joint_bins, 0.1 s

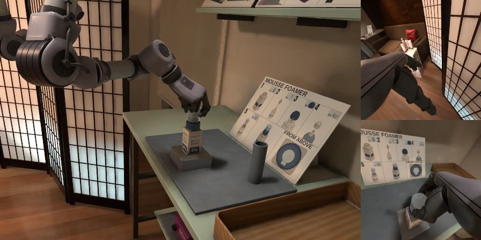R joints -30 7 118 -31 -64 98, 312 -381 205, 38 9 -92, 21 -98 -1, 34, tips 15 21 124, 23 70 126, 5 70 125, -12 43 56, -28 40 51. L joints 3 7 117 -35 -106 95, 410 416 344, 34 7 -94, 21 -98 0, 96, tips 15 12 123, 26 -105 124, 5 -106 125, -16 -106 122, -40 -102 103. Torso joints 716. Base. Camera -448 -784 495, 80 48 -36, 53 -85 6

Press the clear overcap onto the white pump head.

132 123 125 120 121 136 51 128 128 128 128 128 128 128 128 128 128 128 128 128 128 128 128 128 128 128 128 128 255 128 128 128 128 128 128 128 128 128 128 128 128 128 128 128 128 128 128 128
